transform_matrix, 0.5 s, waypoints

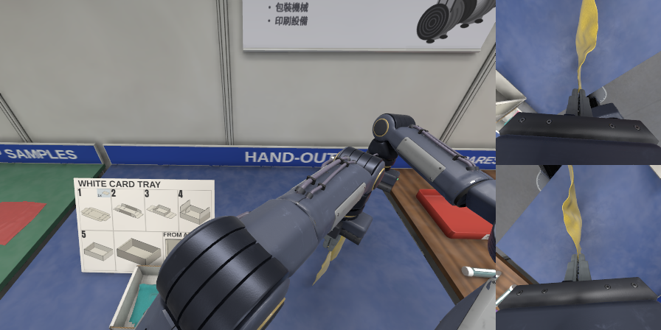R 520 -320 1026, -16 14 -98, 67 74 0, 2. L 382 -195 1032, 0 0 -100, -67 -74 0, 1. Base. Camera 60 -2 1511, 80 0 -61, 0 -100 0
right matrix: -0.728 0.668 -0.156 0.520 0.652 0.745 0.142 -0.320 0.211 0.002 -0.977 1.026; gripper: 0.002
left matrix: 0.741 -0.671 -0.003 0.382 -0.671 -0.741 0.004 -0.195 -0.005 -0.001 -1.000 1.032; gripper: 0.001
base: 0.000 0.000 0.000

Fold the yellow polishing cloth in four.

right matrix: -0.727 0.669 -0.155 0.532 0.654 0.743 0.143 -0.308 0.210 0.003 -0.978 1.004; gripper: 0.000
left matrix: 0.742 -0.670 -0.002 0.392 -0.670 -0.742 0.004 -0.181 -0.004 -0.001 -1.000 1.009; gripper: 0.000
